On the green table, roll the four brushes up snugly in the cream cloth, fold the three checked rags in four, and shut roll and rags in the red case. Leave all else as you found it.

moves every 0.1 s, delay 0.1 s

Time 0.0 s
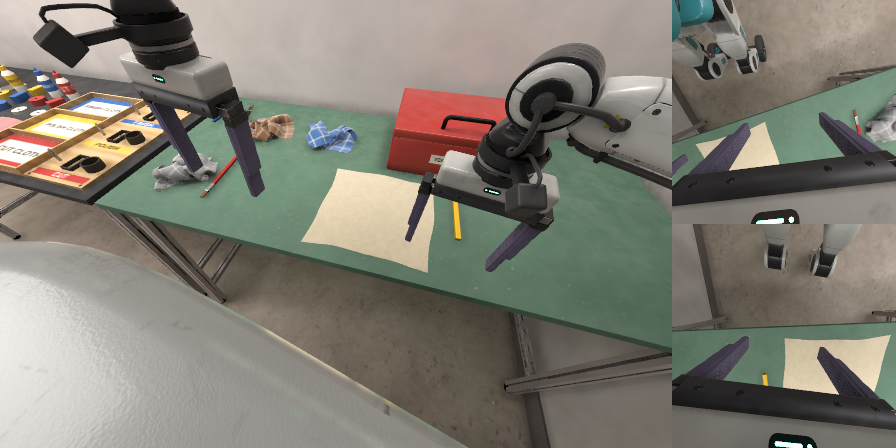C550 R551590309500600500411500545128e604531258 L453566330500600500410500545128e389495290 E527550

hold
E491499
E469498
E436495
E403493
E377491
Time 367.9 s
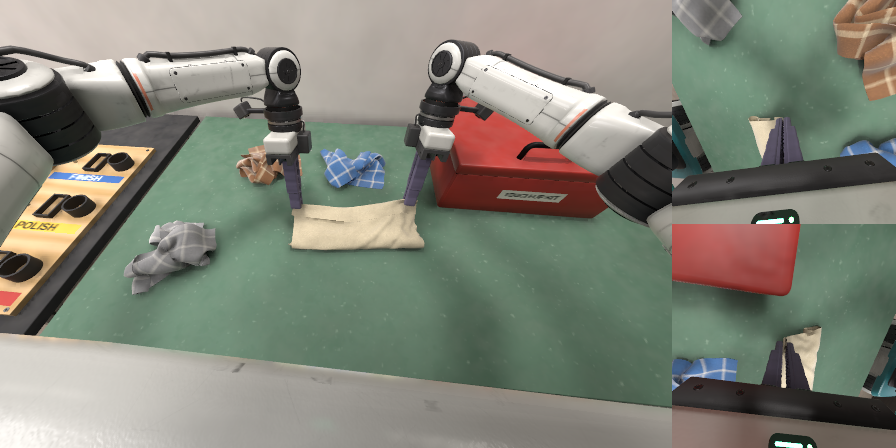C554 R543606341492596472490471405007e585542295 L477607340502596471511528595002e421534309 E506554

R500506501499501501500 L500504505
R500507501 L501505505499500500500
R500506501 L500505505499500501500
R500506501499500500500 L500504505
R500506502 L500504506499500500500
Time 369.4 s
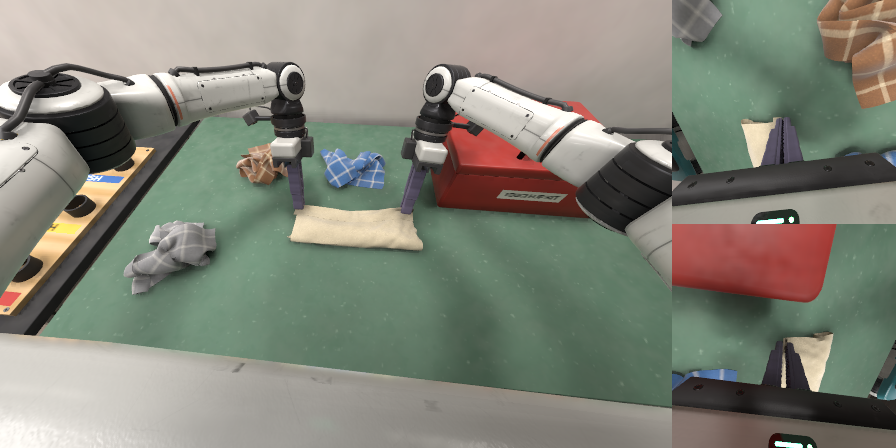C554 R543614342491595470489469405007e583546295 L477614345502595469511531594002e429537310 E506554

hold
hold
R500500501 L500500500500500500507
R500500502500500500510 L500500501500500500514
hold
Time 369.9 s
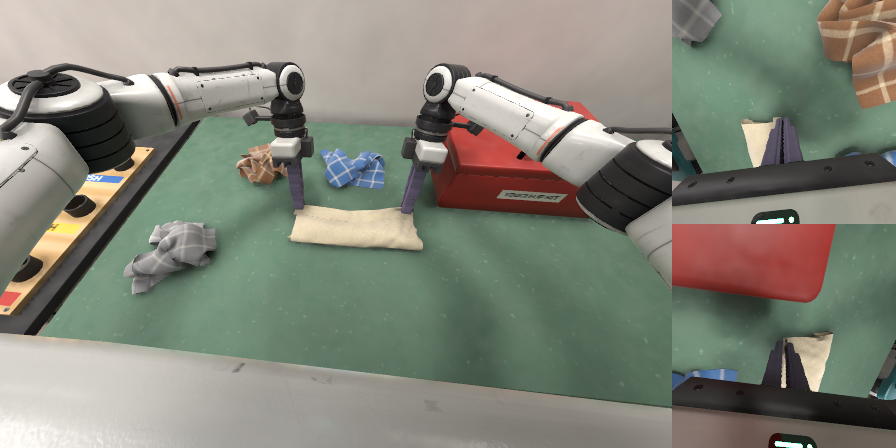C554 R543614342491595470489469405007e583546295 L477614345502595469511531594002e428537310 E506554

R500500501499500499519 L501500501500500500508
R500500501 L501500501
R500500502 L500500502
R500498502501500500500 L499498503501500500500
R500496502502500500500 L498496503502500500500
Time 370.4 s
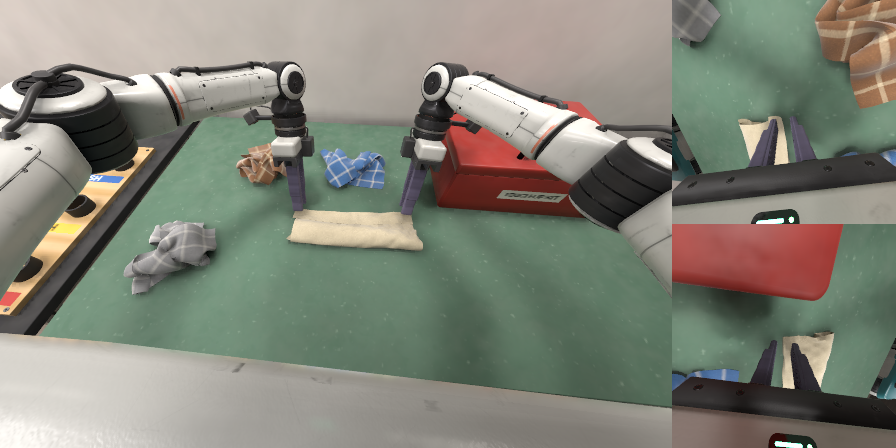C554 R543614343492595469489469406026e581546296 L478614346502595469511531594024e429538310 E506554

R501494503503500500500 L498494504503499500500
R501493503503500500505e506494499 L498493504503500499504
R500490501503500499500e509490497 L498490502503500499500
R499487498504500499507 L497487500504500500505
R498485497504500500500 L497485499504500500500
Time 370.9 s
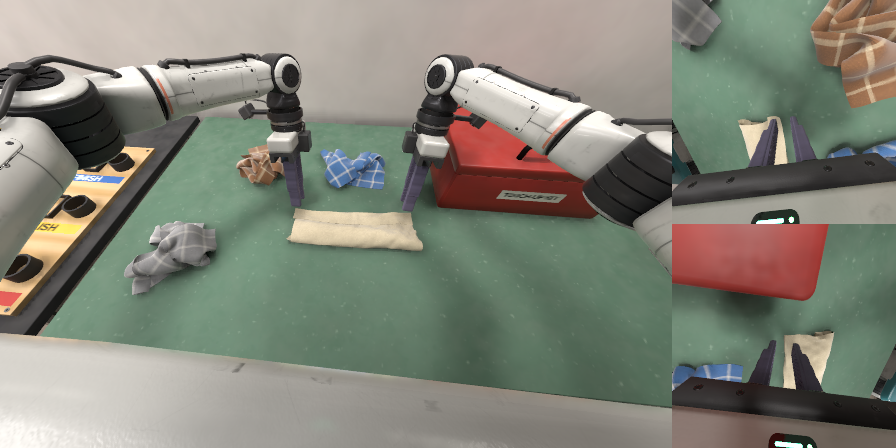C554 R543611344492596474489474404031e584543295 L477611348503596473511526596024e426535310 E506554

R499484497504500500503 L497485499504500499506
R499484498504500500500 L498485499504500499500
R499486498504500500500 L498486499504500500500
R499492498 L499491500503500500500
R500497499 L499497500
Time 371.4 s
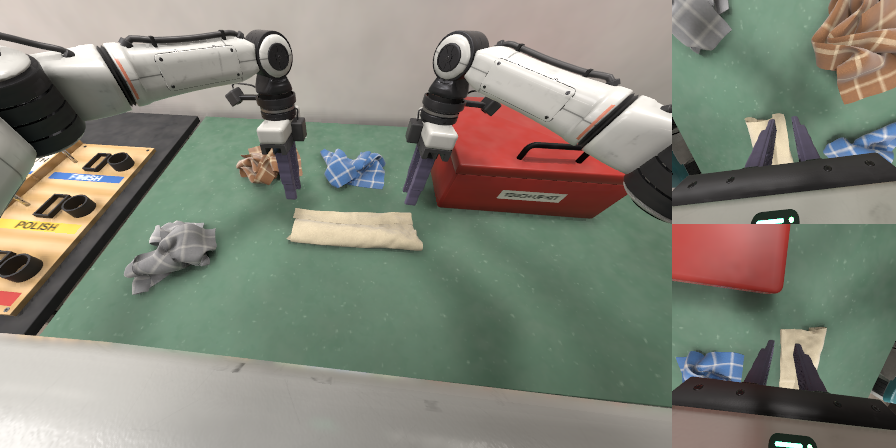C554 R542602343493598483489482402036e591539293 L475603347503598482511518598030e419530308 E506554

R500499500500500500500
R500500500
hold
R498500499500500500505
R490500495501500499500
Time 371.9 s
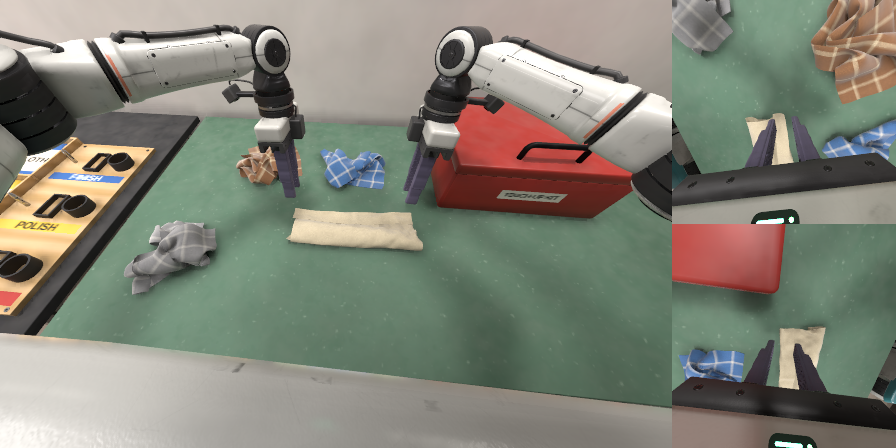C554 R542601342493598483489483402036e591539293 L475602347503598483511517598030e418529308 E506554

R481500490503500498510
R478500487504500498500
R478500487504500499514
R478500487503500499500
R477499487503500499505
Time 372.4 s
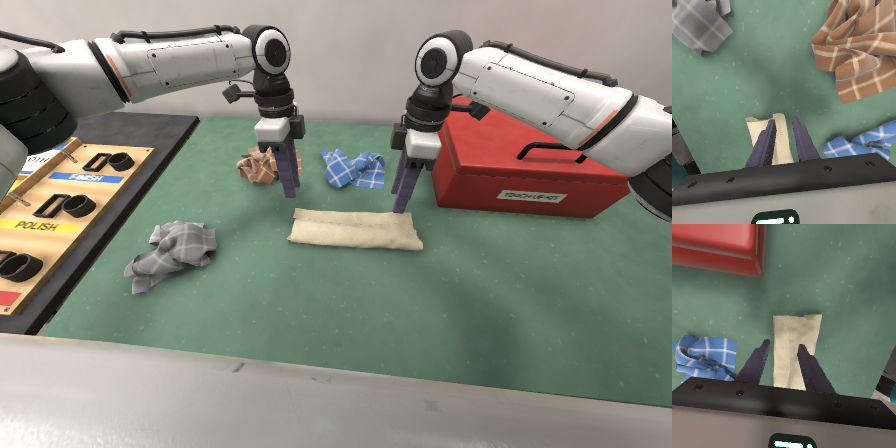C554 R533601337495599489488488401052e591540293 L475602347503598483511517598030e418530308 E506554

R477499488503499498500
R478500488503499498505
R478500487503500499500e492497503
R478500487504500499505e490496504
R479500489504500499500e489498504
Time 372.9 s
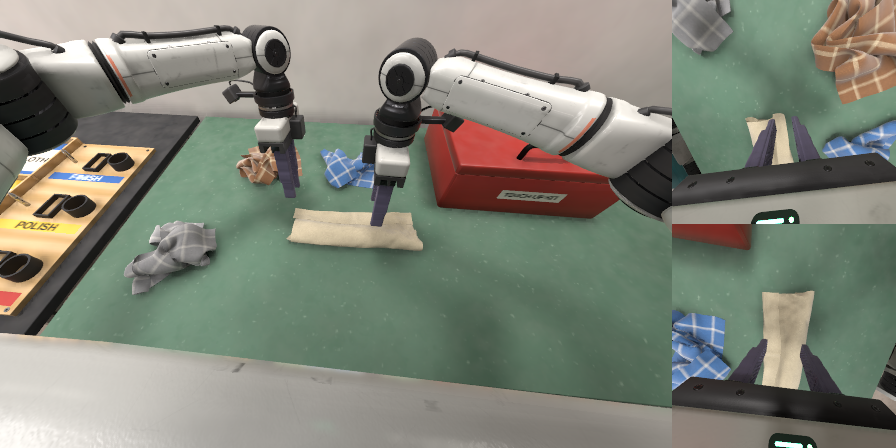C554 R521601330498600495489495401062e586539294 L475602347503598483511517598030e418530308 E506554

R482502491503500499500e491499503
R486505492
R489508494
R492510496500500500500
R495512498
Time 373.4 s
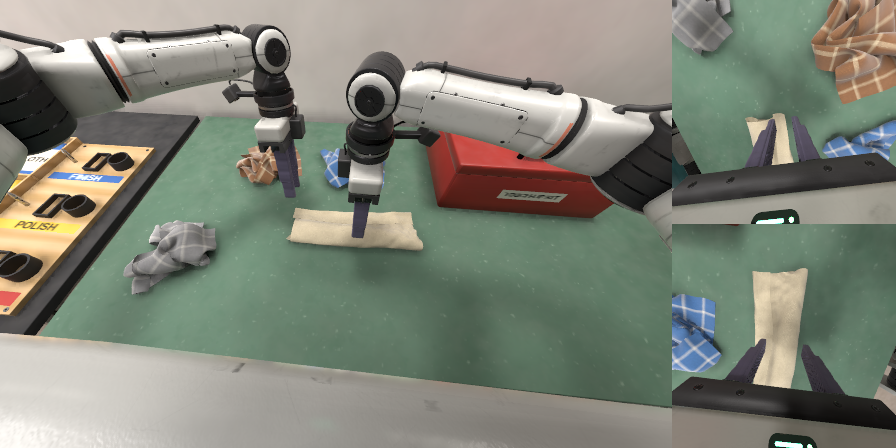C554 R512603325500600500489500401067e581539296 L475602347503598483511517598030e418529308 E506554

R496512499
R496511499
R497507499
hold
R500500500
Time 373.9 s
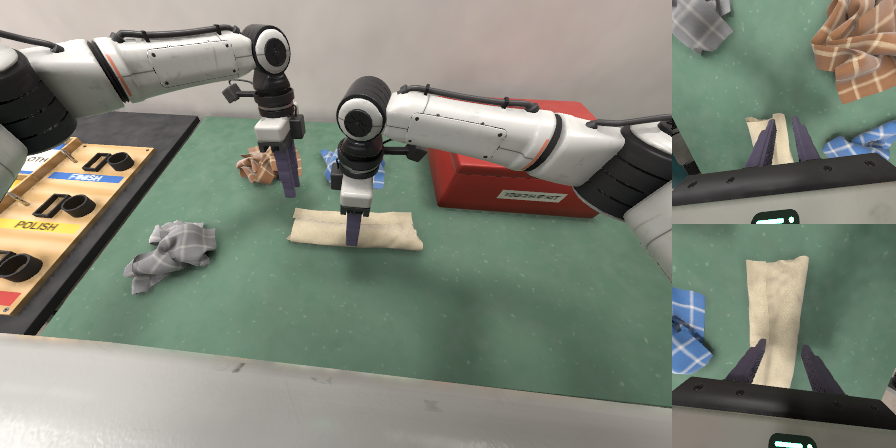C554 R510609324500600500489500401067e579542296 L475602347503598483511517598030e418529308 E506554

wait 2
R500502500
R500505500
R500506500
R500506500
R500506500
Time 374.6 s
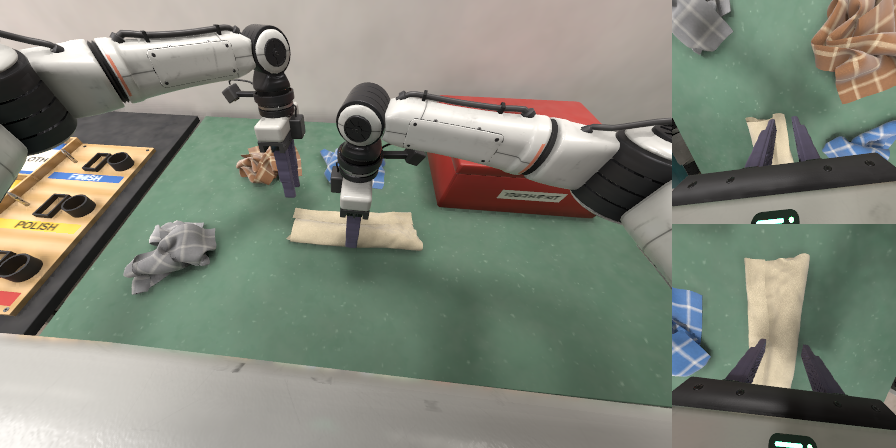C554 R510610324500600500489500401067e579543296 L475602347503598483511517598030e418529308 E506554

R500506500
R500506500
R500506500
R500505500500500500497
R500505500
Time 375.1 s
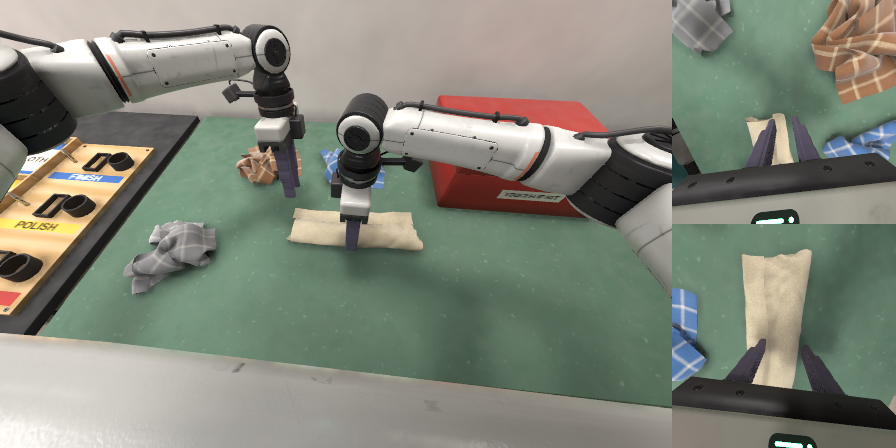C554 R510614324500600500489500401067e579545296 L475602347503598483511517598030e418529308 E506554

R500506500
R500505500
R500503500
hold
hold
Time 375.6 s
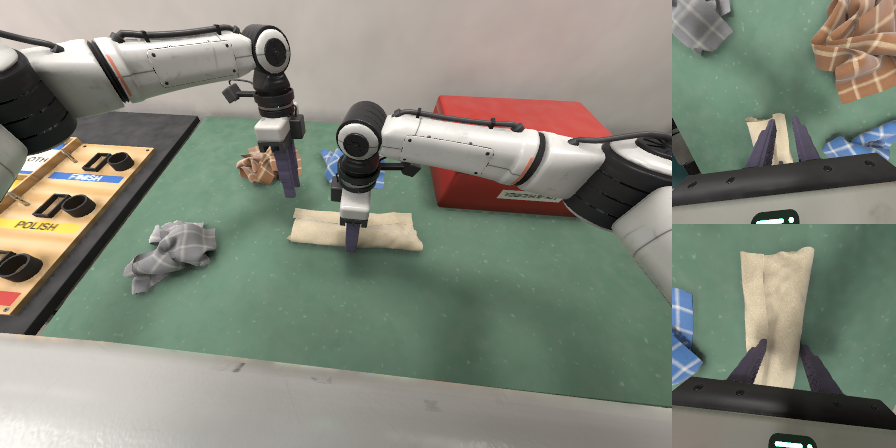C554 R510616324500600500489500401064e579546296 L475602347503598483511517598030e418529308 E506554

hold
R500500500500500501497
hold
R500500500500500500500
hold
hold
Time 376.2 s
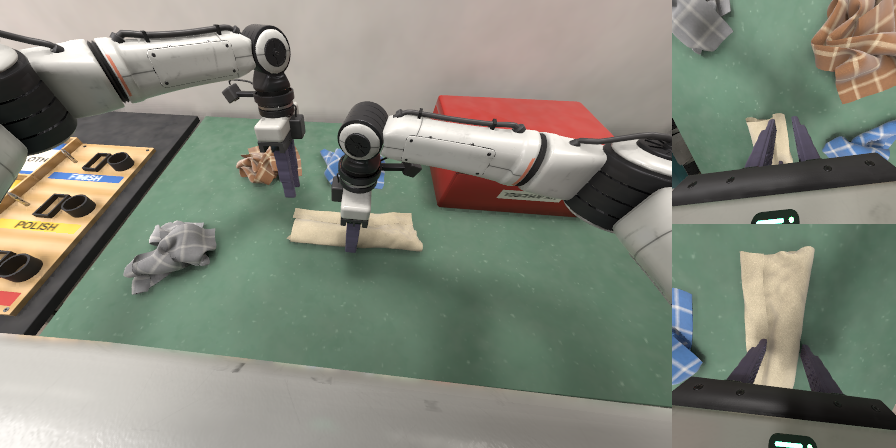C554 R510616324500600500489500401062e580546296 L475602347503598483511517598030e418529308 E506554

R500500500500500500497
hold
R500500500500500500497
hold
R500500500500500500497
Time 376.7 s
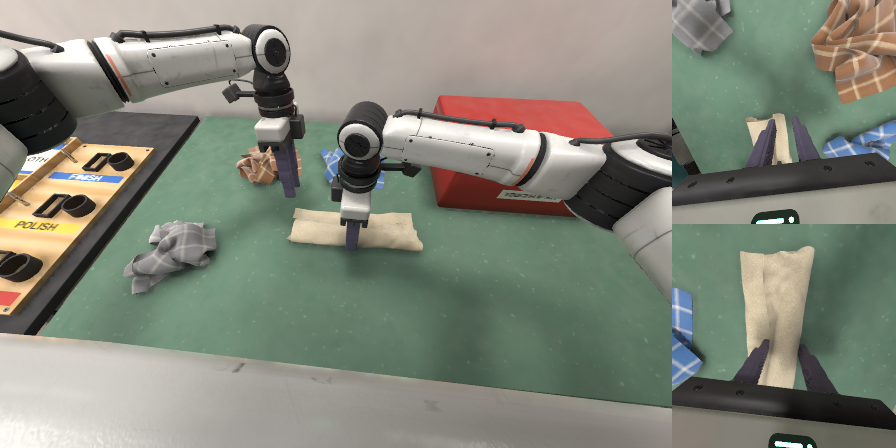C554 R510616324500600500489500401055e579546296 L475602347503598483511517598030e418529308 E506554

hold
R500500500500500500497
hold
R500500500500500500497
hold
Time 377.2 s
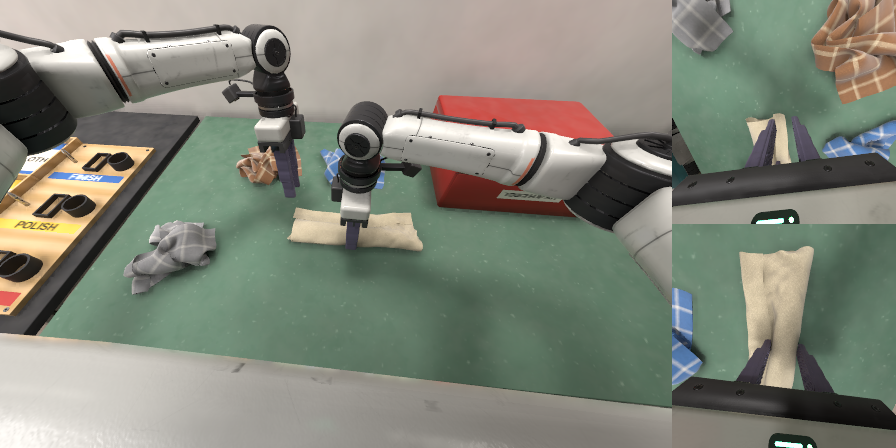C554 R510616324500600500489500401046e579546296 L475602347503598483511517598030e418529308 E506554

R500500500500500500497
hold
R500500500500500500497
hold
R500500500500500500497
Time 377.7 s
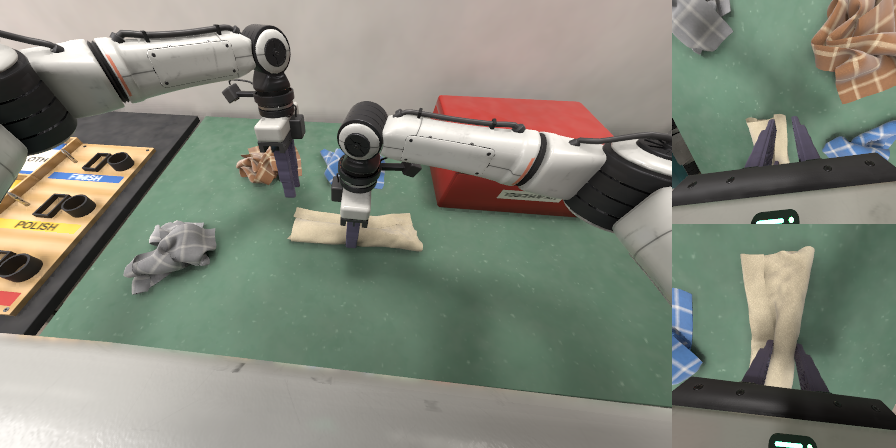C554 R510616324500600500489500401040e579546296 L475602347503598483511517598030e418529308 E506554

hold
R500500500500500500497
hold
hold
hold
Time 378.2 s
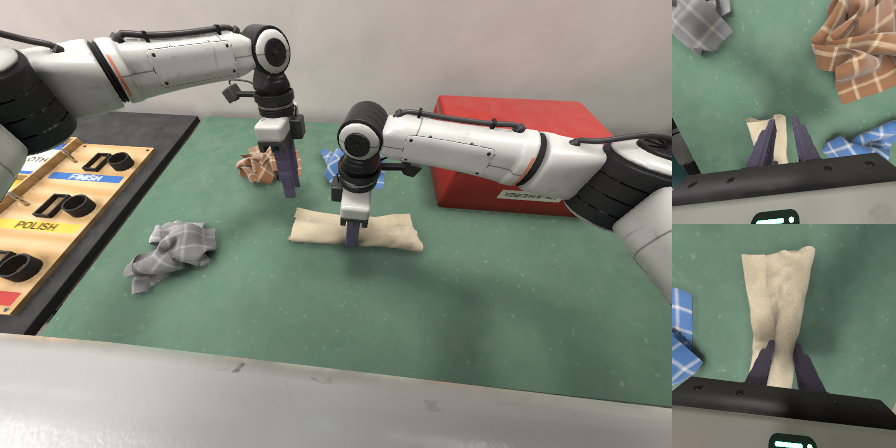C554 R510616324500600500489500401035e579546296 L475602347503598483511517598030e418529308 E506554

hold
hold
R500499500500500500497
R500498501500500500496
R500497501500500500509
R500496500
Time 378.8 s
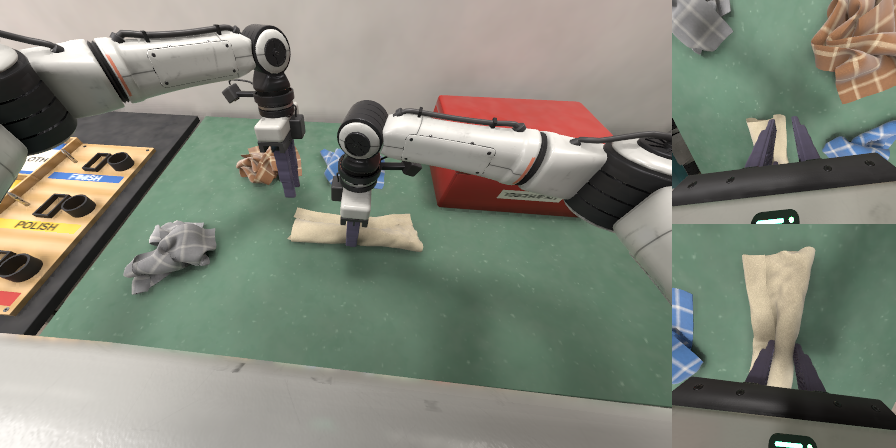C554 R510616324500600500489500401035e579546296 L475602347503598483511517598030e418529308 E506554

R500493499501500500497
R501491499
R501490499
R501489499499500499509
R501487498499500499497
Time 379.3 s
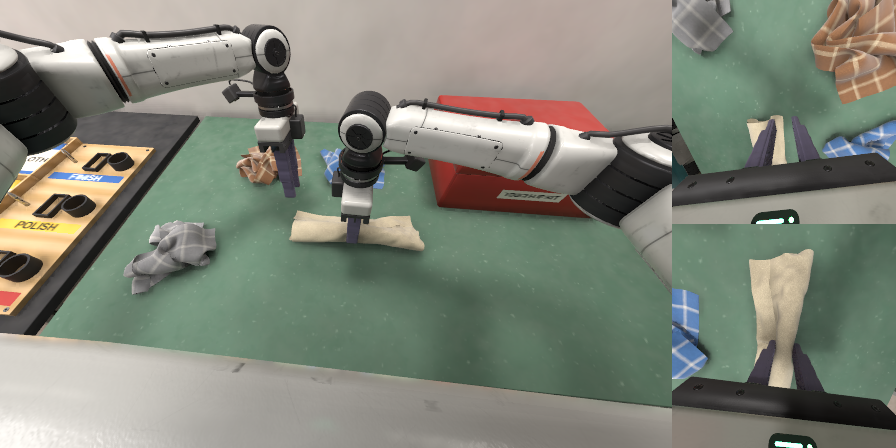C554 R510612324500600501489501401032e580544296 L475602347503598483511517598030e418529308 E506554

R501487497500500500509
R503486496
R505485495
R506484494
R506483493
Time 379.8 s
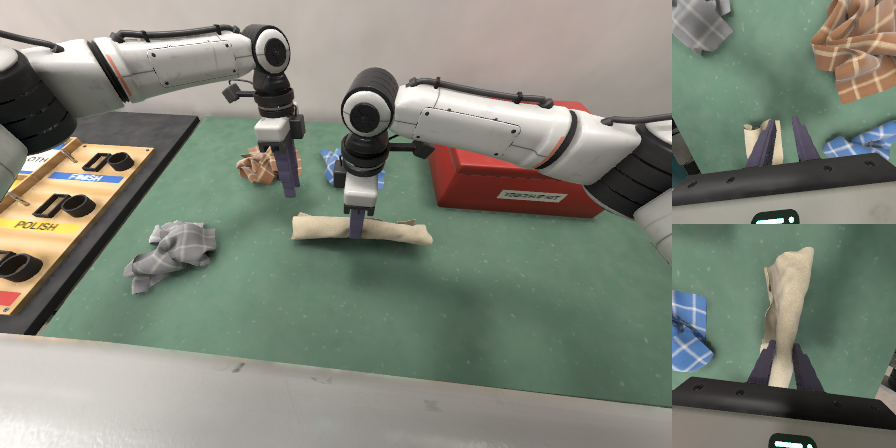C554 R511604322500600501489501401031e582541296 L475602347503598483511517598030e418529308 E506554

R506483493
R507483492e508487498
R507484492e507489498
R507485491e509493497
R509487490
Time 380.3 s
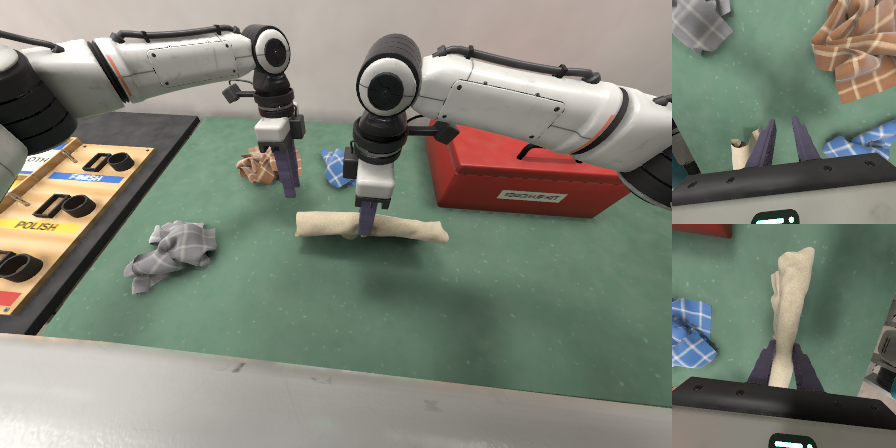C554 R515595318500600501489501401031e586536295 L475602347503598483511517598030e418529308 E506554

R510489489
R511490488
R511491488
R512492487
R511493488
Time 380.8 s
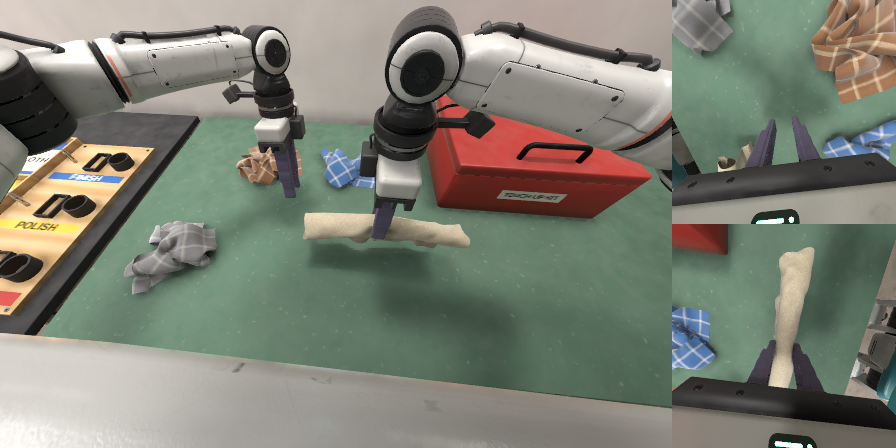C554 R520589312500600501489501401031e592533292 L475602347503598483511517598030e418530308 E506554

R507495493
hold
hold
hold
hold
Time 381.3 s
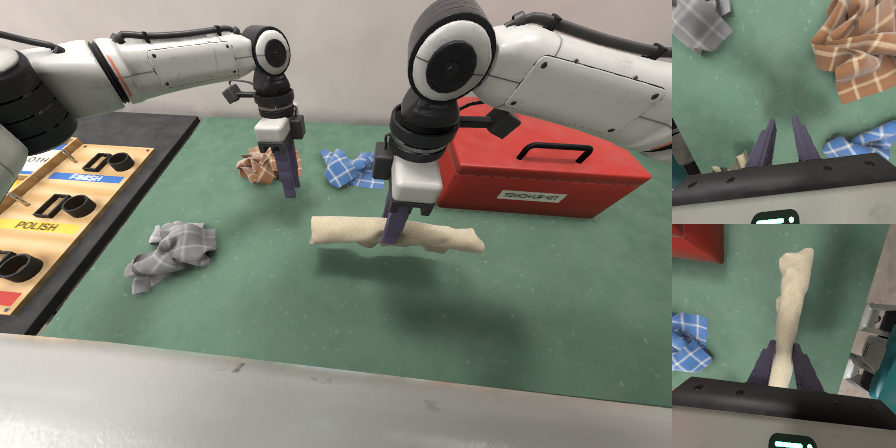C554 R524587309500600500489500401031e595533291 L475602347503598483511517598030e418530308 E506554

hold
hold
hold
hold
hold
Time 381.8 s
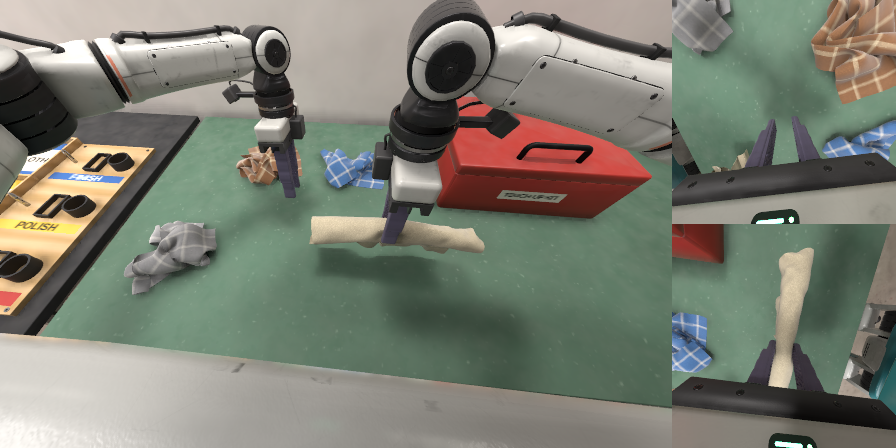C554 R524587309500600500489500401031e595533291 L475602347503598483511517598030e418530308 E506554

hold
hold
hold
hold
hold
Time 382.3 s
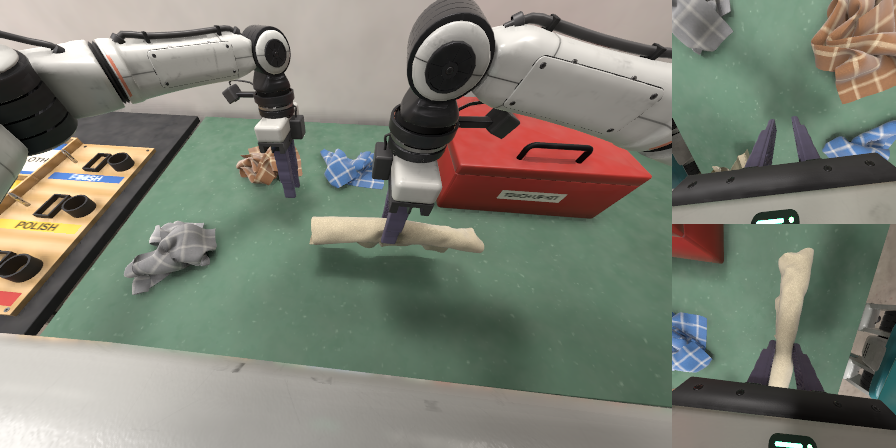C554 R523587309500600500489500401031e595533291 L475602347503598483511517598030e418530308 E506554

hold
R519500491
R539500483
R547499480
R547499481
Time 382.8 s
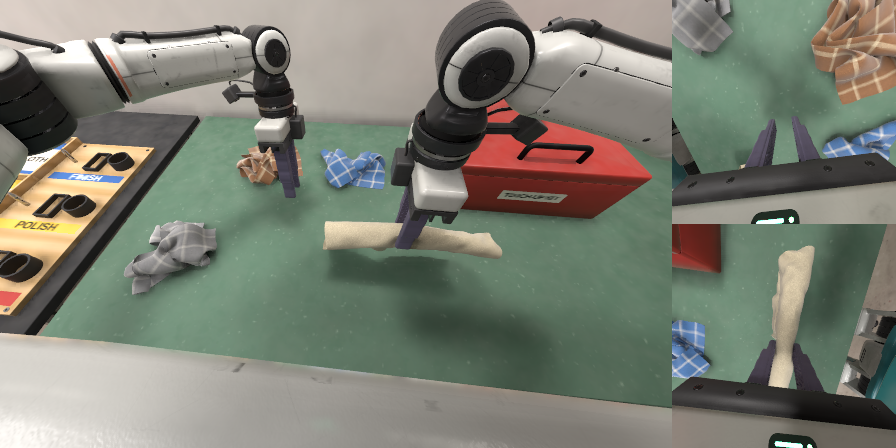C554 R532587305500600501489501401031e604533286 L475602347503598483511517598030e418530308 E506554

R546500481e539499463
R546500481
R546499481
R546500480
R546500481
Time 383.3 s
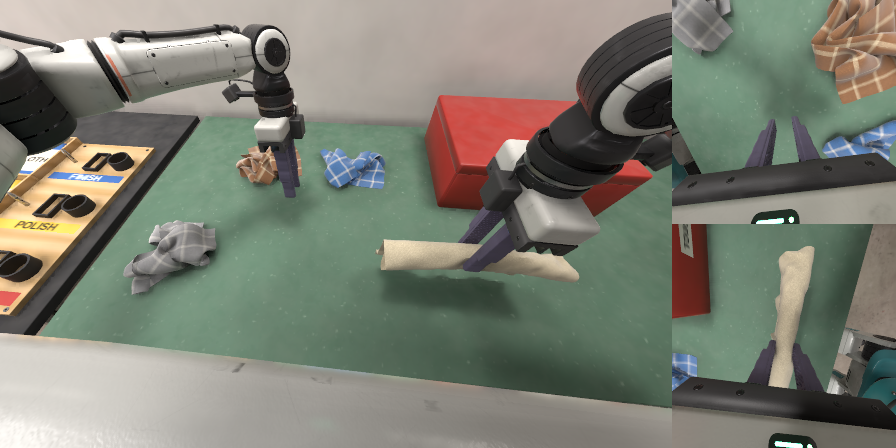C554 R557587295499600501489501401031e625534265 L475602347503598483511517598030e418529308 E506554

R545500482
R545501483
R545502484
R544502484
R543502486
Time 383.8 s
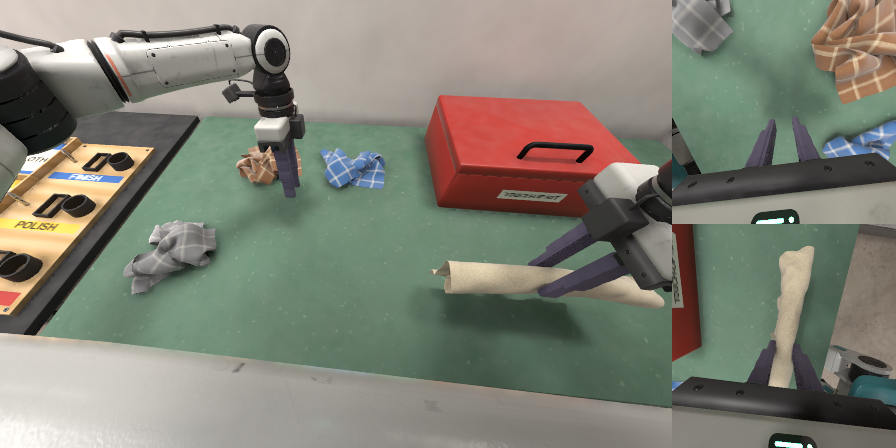C554 R582587285499600500489500401031e637534235 L475602347503598483511517598030e418529308 E506554

R540504490
R536507494
R528510502
R520513510
R513516517
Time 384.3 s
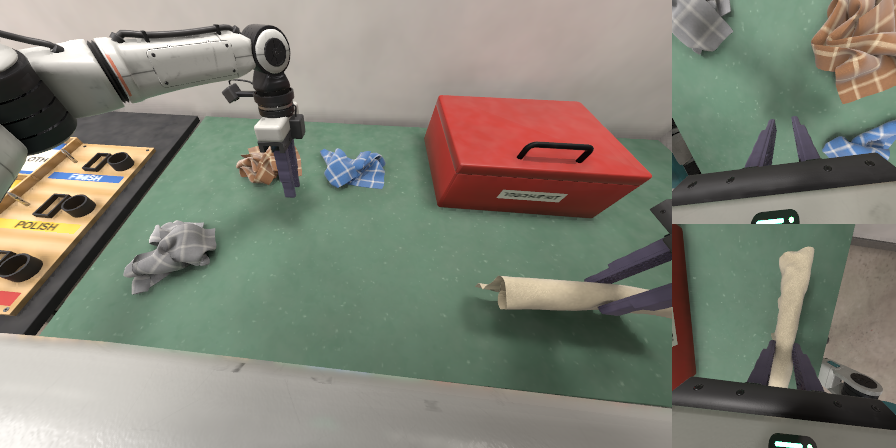C554 R602591281499600500489500401031e638533215 L475602347503598483511517598030e418529308 E506554

R508517522
R505518524
R504518525
R504517525
R503517524
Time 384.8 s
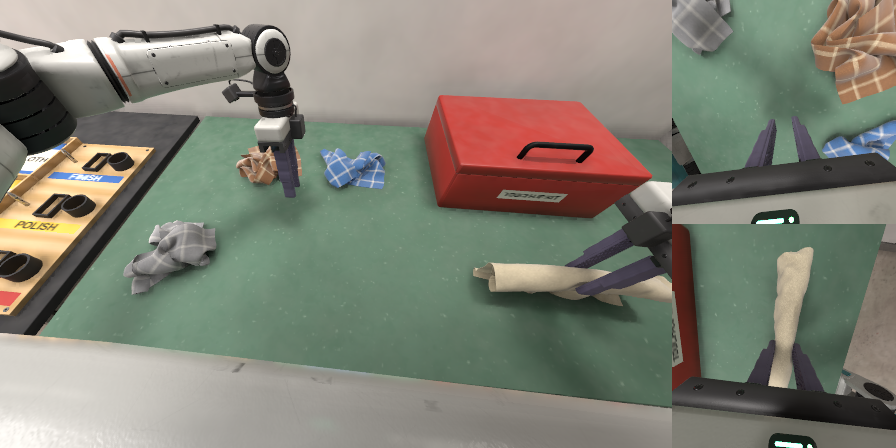C554 R607600293500600500489499401031e638535224 L475602347503598483511517598030e418529308 E506554

R502516524e499503520
R502514523
R503512523
R503512521
R502510519
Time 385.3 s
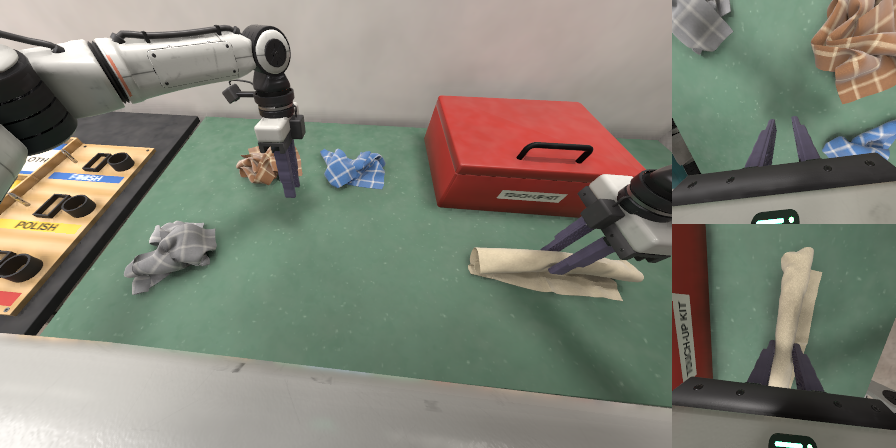C554 R609609306500600500489500401031e636538236 L475602347503598483511517598030e418530308 E506554

R502508517
R502506515
R501505513
R501504510
R501504507
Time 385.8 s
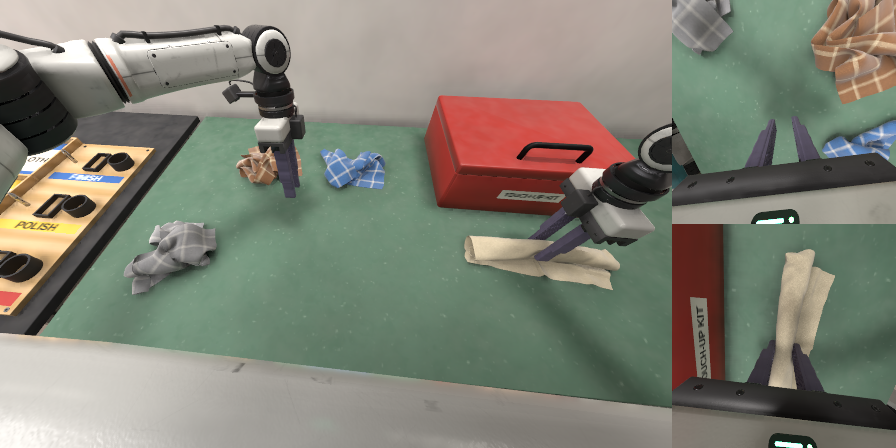C554 R610614315500600500489500401031e634541244 L475602347503598483511517598030e418530308 E506554

R500504504
R500504503
hold
hold
hold
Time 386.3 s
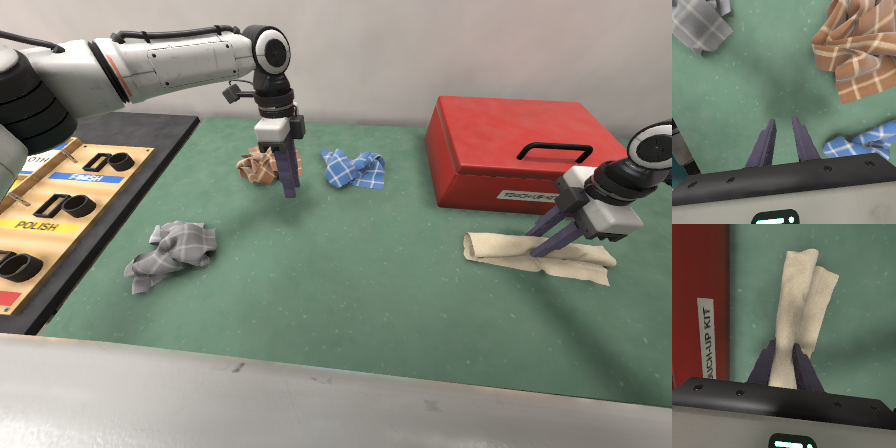C554 R610615317500600500489500401032e634541246 L475602347503598483511517598030e418530308 E506554

hold
hold
hold
hold
hold
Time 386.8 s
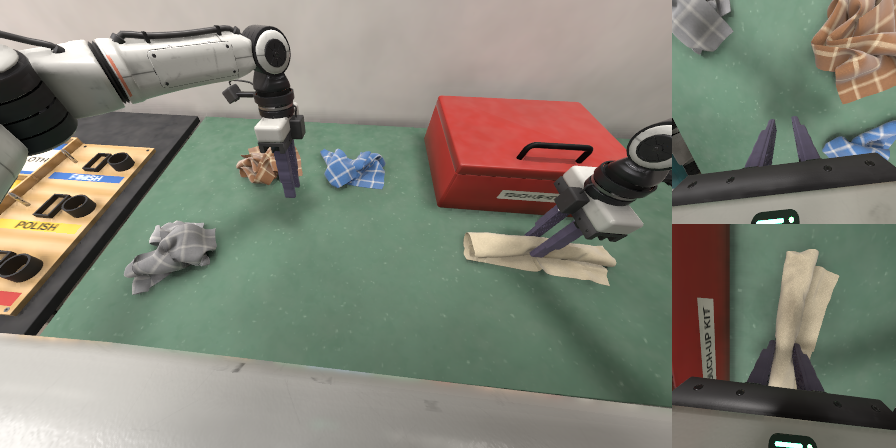C554 R610615317500600500489500401032e634541246 L475602347503598483511517598030e418530308 E506554

hold
R500502499505500499500
R500501498510500499500
R501500498511500499500
R501500498511500499500
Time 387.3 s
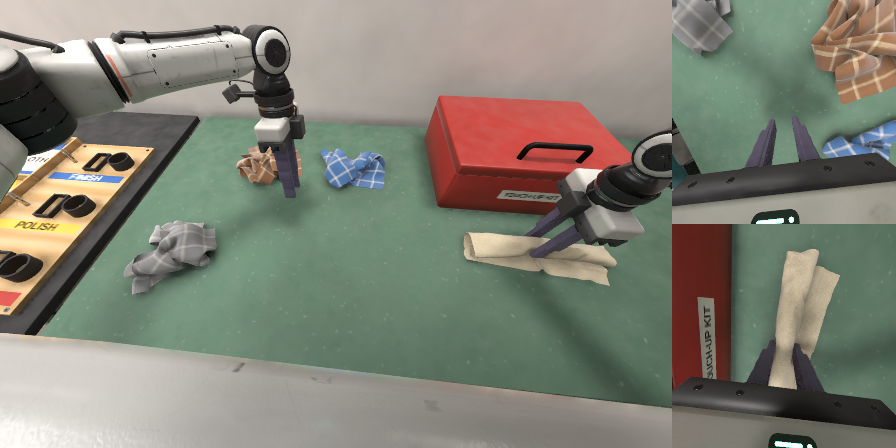C554 R610615317501600508489508401032e635541242 L475602347503598483511517598030e418530308 E506554

R500500498511500499500
R500500498511500499500
R500500498511500499500
R500499498512500499500
R500499498512500499500
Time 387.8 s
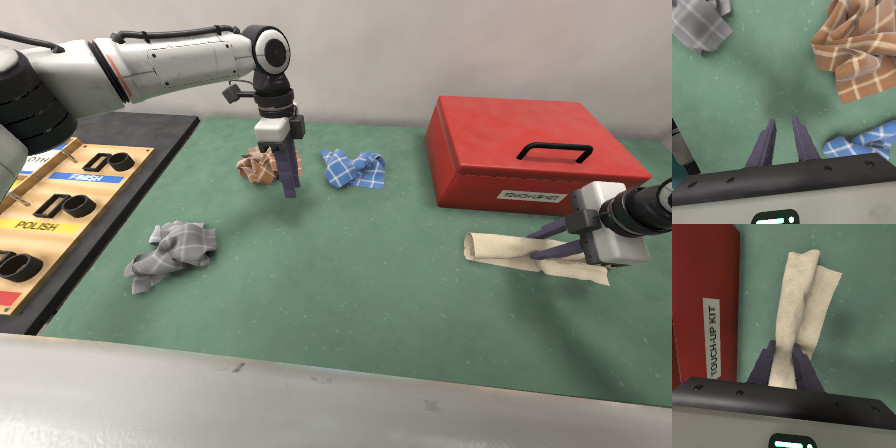C554 R610614316503596528489529405032e637538229 L475602347503598483511517598030e418530308 E506554

R500499499511500499500
R500499499511500499500
R500499499510500499500
R499499499506500499500
hold
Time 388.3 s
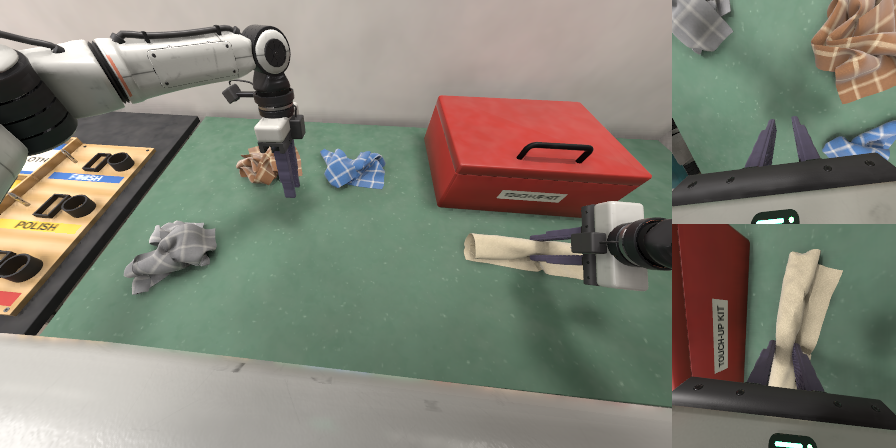C554 R610614315505587548490548413032e638535217 L475602347503598483511517598030e418530308 E506554

R500500500
hold
R500499500500500500510
R500498500500500500503
R500497500500500500512
R500497501
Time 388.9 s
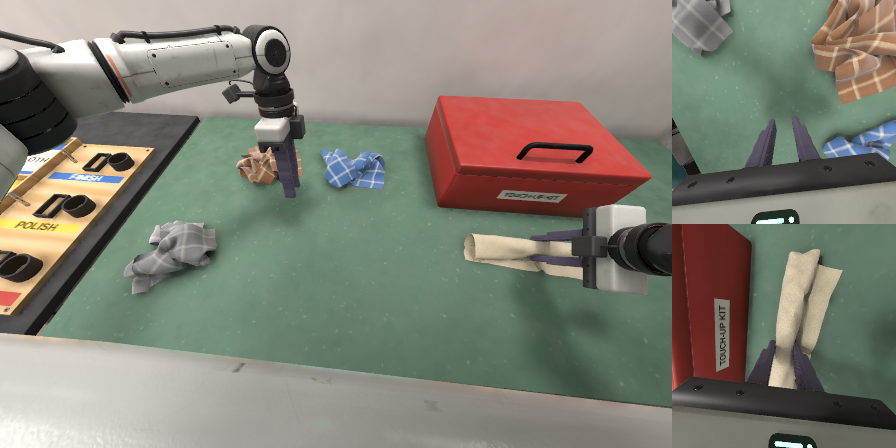C554 R610613315506587549490550414033e638535217 L475602347503598483511517598030e418530308 E506554

R500497501500500500511
R500497500
R500497499
R499495498
R499493497
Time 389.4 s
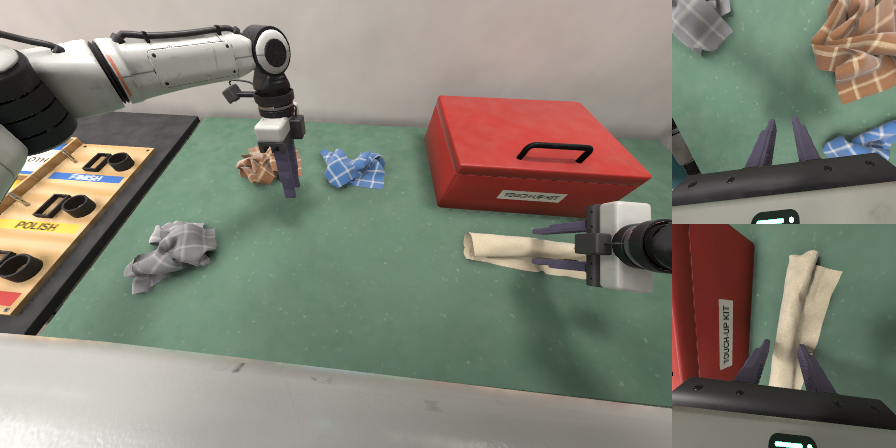C554 R610612315506587550490550414052e638534216 L475602347503598483511517598030e418530308 E506554

R500492496
R500492495501499501504
R500492496
R499491496500500500500
R499489495498500500500
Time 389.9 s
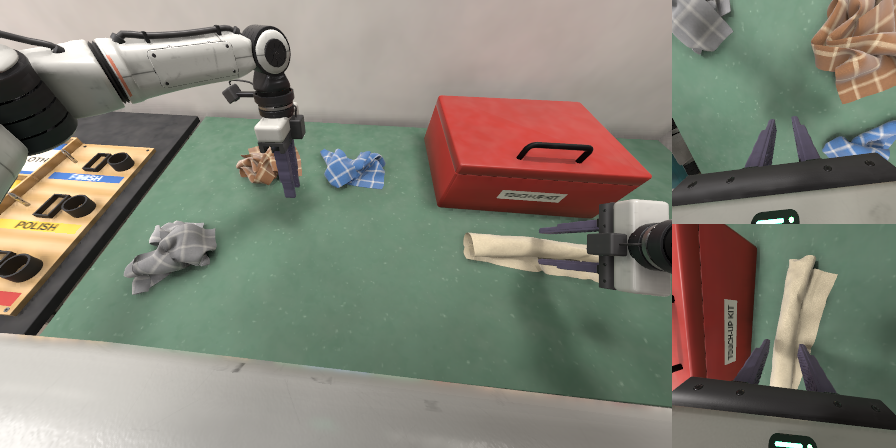C554 R609607313505586550491551414052e637533213 L475602347503598483511517598030e418530308 E506554

R499488495496500500500
R500487495495500500500
R500487495495500501500
R499486495495500501500
R499488495496500500500
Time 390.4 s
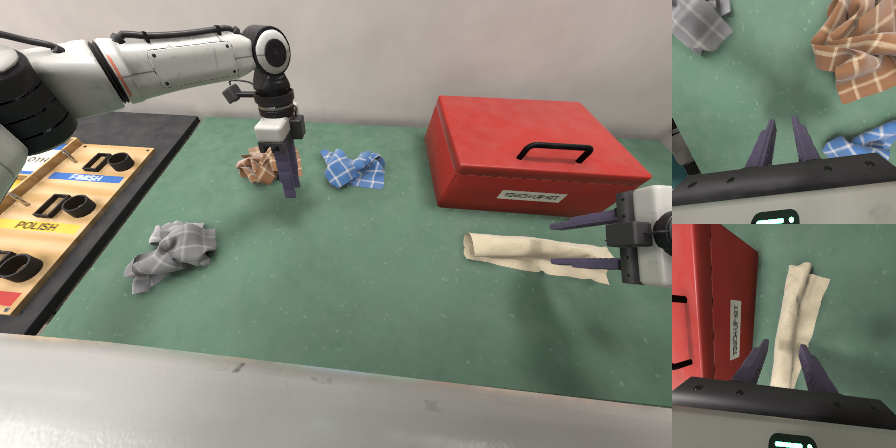C554 R609600310504589544490545411056e637532212 L475602347503598483511517598030e418530308 E506554

R500493497497500500500
hold
R500500500
hold
hold
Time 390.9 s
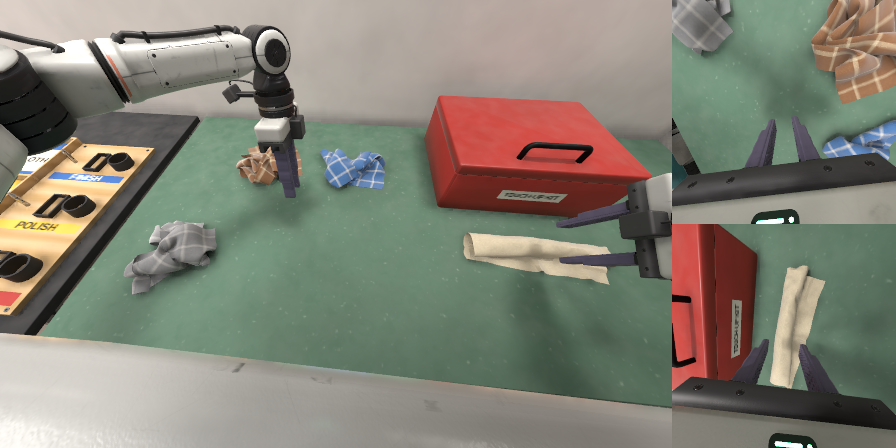C554 R609597309504591540490541409056e637532213 L475602347503598483511517598030e418530308 E506554

hold
hold
hold
hold
hold
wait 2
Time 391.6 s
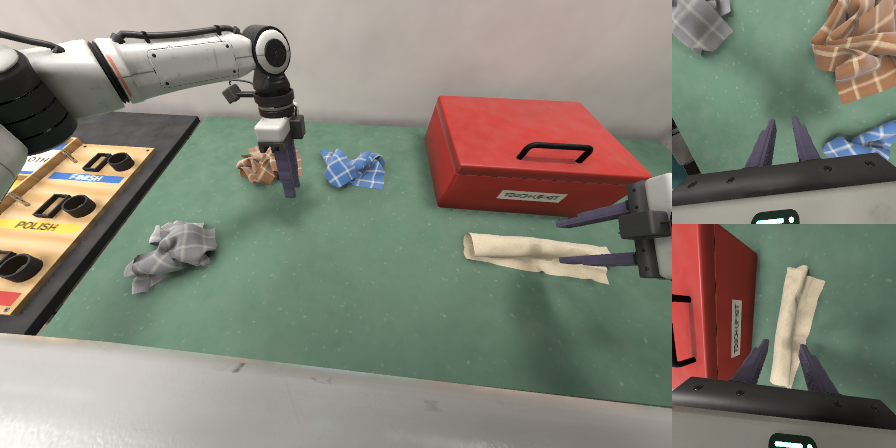C554 R609597309504591540490541409056e637533213 L475602347503598483511517598030e418530308 E506554

hold
hold
hold
hold
hold
hold
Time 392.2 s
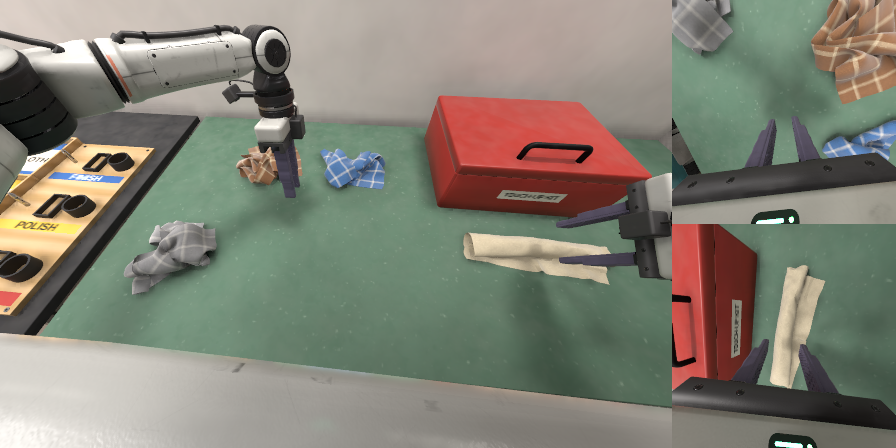C554 R609597309504591540490541409056e637532213 L475602347503598483511517598030e418530308 E506554

R504504504495500505500 L506492498496499498507
R508507508490499509503 L513483496493499496514
R509508510488497511500 L516480496492499496500
R508508509487497511504 L515480496491499496520
R506507508487498511500 L516481495491499496500e517496502
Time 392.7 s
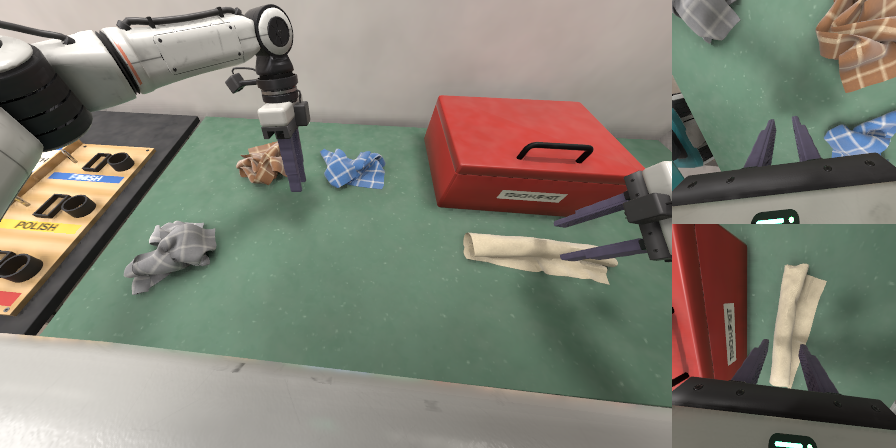C554 R612600312491596526488525404060e638535220 L480595346509596473510526596042e422529309 E506554

R505508507489498510500 L517483495492499496504e517496502
R505508505492499508500 L519486494493498495500e516498503
R504509504495500505500e499501515 L522489493493498495503
R503509503496500504500 L524491492493498495500
R502509502496500504500 L525492492493497495503
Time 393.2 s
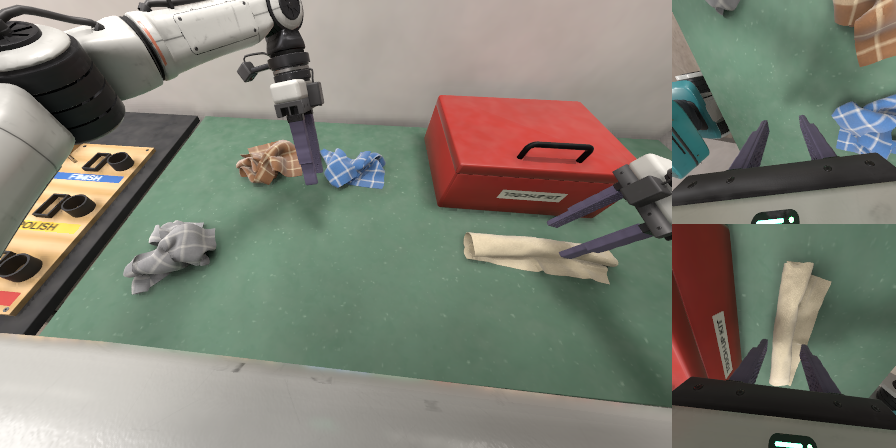C554 R615604315475596510488507401060e637538233 L491587342518590459511539591057e432528310 E506554

R502511501496500504500 L525493492493497495500
R502509501497500503500 L523494492494498496500
R501506501498500502500 L515497495497498497500
L505499498499499499500
hold
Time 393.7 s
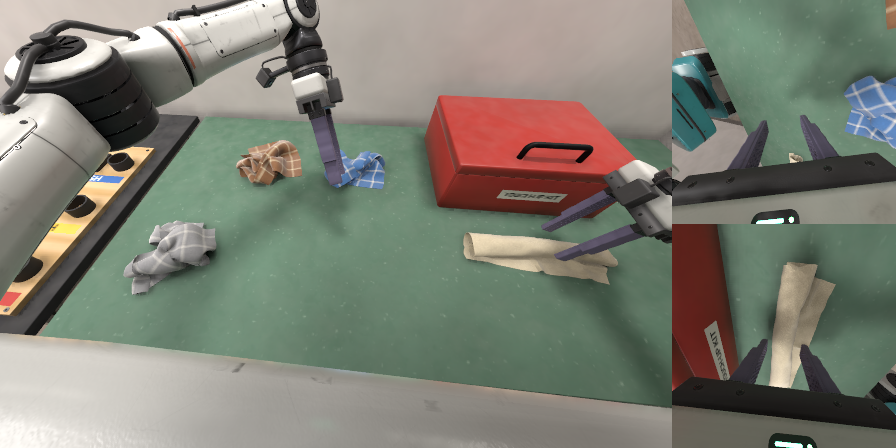C554 R615609316469595504488500401060e636539238 L502584339526584452510547588060e439530311 E506554

hold
hold
R500502500
R500505500
R501506500
R501506500
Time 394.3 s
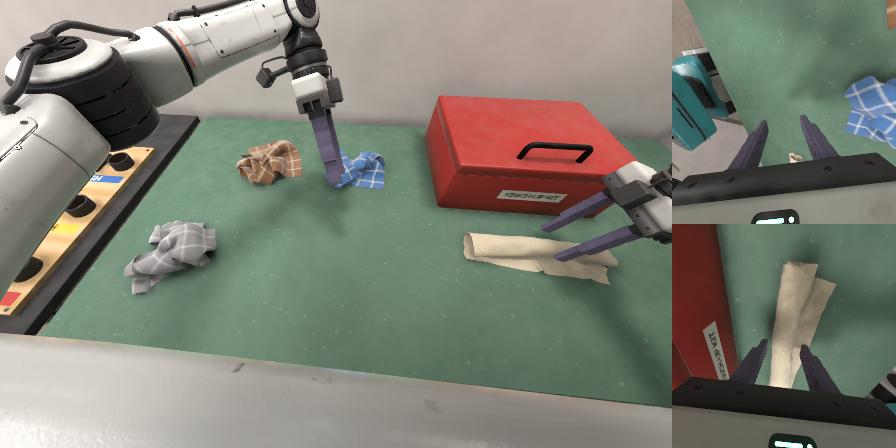C554 R615610316469595504488500401060e636540238 L501584339526584452510547588060e439530311 E506554

R500506500
R500506500
R500505500
R500505499500499500497
R500506499
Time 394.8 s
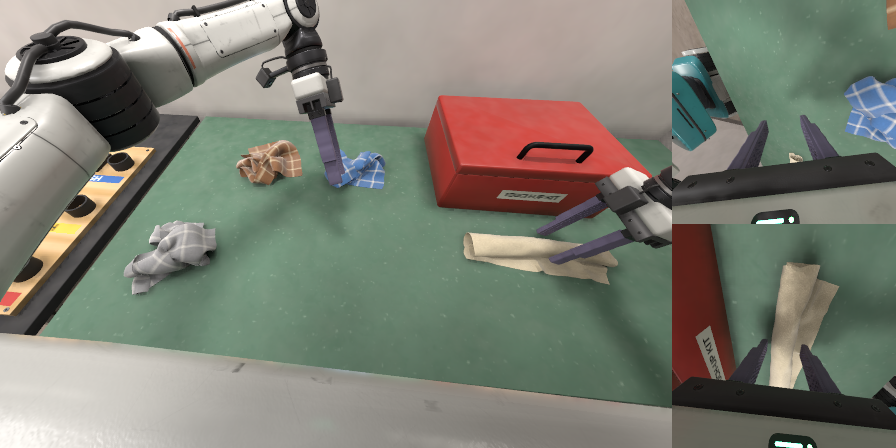C554 R615613316469595504488500401060e636540238 L501584339526584452510547588060e439530311 E506554

R501506500
R501505500
hold
hold
hold
